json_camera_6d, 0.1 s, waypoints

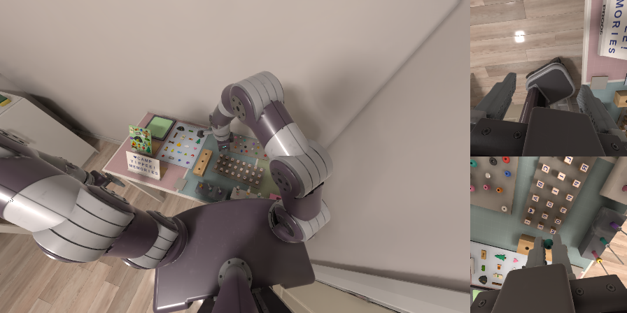R -54 -31 785, 0 48 88, 20 86 -47, 14. L -488 148 634, -1 49 87, 56 -72 41, 94. Base. Camera 860, 0 -49 -87
{"right": {"position": [-0.054, -0.031, 0.785], "rotation": [0.981, -0.173, 0.092, 0.196, 0.862, -0.467], "gripper": 0.014}, "left": {"position": [-0.488, 0.148, 0.634], "rotation": [-0.831, -0.488, 0.267, 0.556, -0.722, 0.412], "gripper": 0.094}, "base": [0.000, 0.000, 0.000]}

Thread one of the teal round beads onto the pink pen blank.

{"right": {"position": [-0.125, 0.045, 0.743], "rotation": [0.906, -0.368, 0.209, 0.424, 0.794, -0.436], "gripper": 0.000}, "left": {"position": [-0.488, 0.148, 0.634], "rotation": [-0.831, -0.488, 0.267, 0.556, -0.722, 0.411], "gripper": 0.094}, "base": [0.000, -0.001, 0.001]}
